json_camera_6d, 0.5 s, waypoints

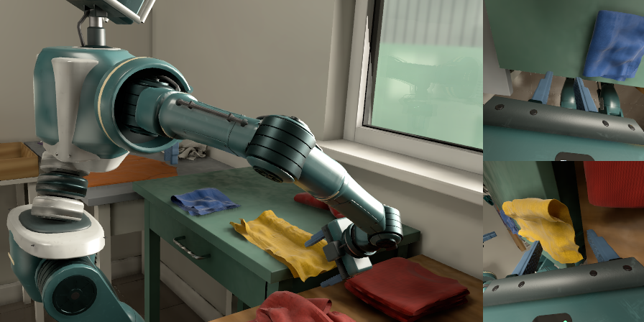R 166 217 1089, -45 47 76, 33 88 -34, 80. L -208 -8 1503, -5 97 24, 49 23 -84, 38. Base. Camera 1291, 4 -97 -24
{"right": {"position": [0.166, 0.217, 1.089], "rotation": [0.827, -0.099, 0.553, 0.333, 0.879, -0.341], "gripper": 0.080}, "left": {"position": [-0.208, -0.008, 1.503], "rotation": [0.868, -0.078, 0.491, 0.495, 0.228, -0.838], "gripper": 0.038}, "base": [0.000, 0.000, 0.000]}

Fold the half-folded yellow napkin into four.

{"right": {"position": [0.160, 0.215, 1.099], "rotation": [0.827, -0.100, 0.553, 0.332, 0.881, -0.337], "gripper": 0.080}, "left": {"position": [-0.208, -0.008, 1.503], "rotation": [0.868, -0.078, 0.491, 0.495, 0.228, -0.839], "gripper": 0.038}, "base": [0.000, 0.000, 0.000]}
